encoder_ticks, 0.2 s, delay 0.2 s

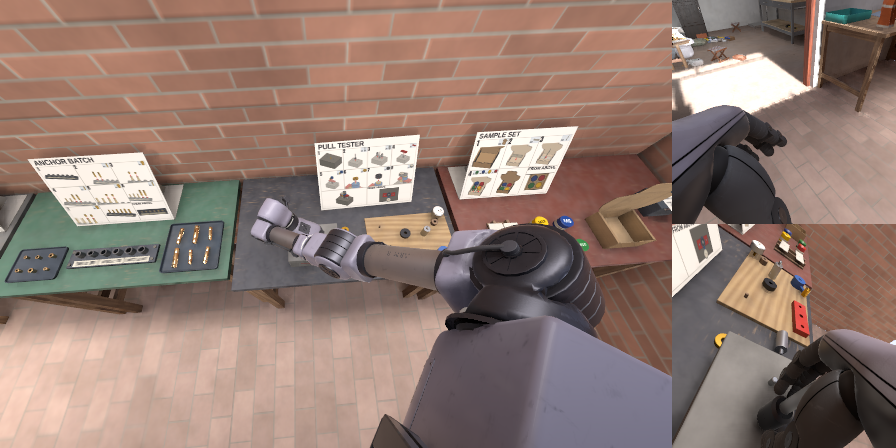R joints 39 -1 26 -13 -100 162, 463 -329 891, 0 -1 -100, -94 -35 0, 35, tips 15 22 124, 23 72 125, 5 72 125, -13 72 122, -34 73 110. L joints -39 9 134 144 87 -52, 231 326 981, 50 12 -86, 35 -93 7, 96, tips 15 12 123, 26 -105 124, 5 -106 125, -16 -106 122, -40 -102 103. Torso joints 655. Base. Head -59 63. Camera 192 -54 1748, 23 -39 -89, -86 -51 0
2494,2040,2347,1901,905,3888,35,15,22,124,23,72,125,5,72,125,-13,72,122,-34,73,110,1606,2150,3574,3691,3035,1451,96,15,12,123,26,-105,124,5,-106,125,-16,-106,122,-40,-102,103,655,0,0,2048,1376,2767

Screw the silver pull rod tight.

2395,2012,2497,1753,917,3676,45,15,16,124,23,77,125,5,77,125,-13,77,122,-35,78,110,1607,2149,3573,3691,3035,1450,96,15,12,123,26,-105,124,5,-106,125,-16,-106,122,-40,-102,103,655,0,0,2048,1376,2767
